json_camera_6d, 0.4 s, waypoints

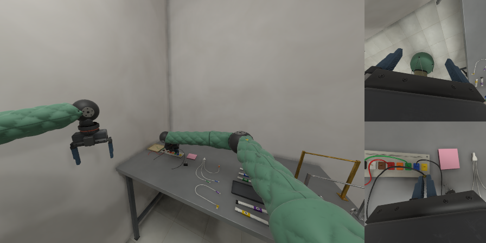R -44 252 1022, 38 66 65, 92 -19 -34, 8. L -377 159 529, 0 96 27, 90 -11 41, 110. Camera 591, 0 -96 -27
{"right": {"position": [-0.044, 0.252, 1.022], "rotation": [0.102, -0.730, 0.676, 0.920, -0.189, -0.343], "gripper": 0.008}, "left": {"position": [-0.377, 0.159, 0.529], "rotation": [-0.426, -0.244, 0.871, 0.905, -0.110, 0.412], "gripper": 0.110}}

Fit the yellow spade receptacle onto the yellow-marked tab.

{"right": {"position": [-0.024, 0.259, 1.047], "rotation": [0.341, -0.784, 0.519, 0.889, 0.090, -0.449], "gripper": 0.000}, "left": {"position": [-0.377, 0.159, 0.530], "rotation": [-0.426, -0.244, 0.871, 0.905, -0.111, 0.412], "gripper": 0.110}}
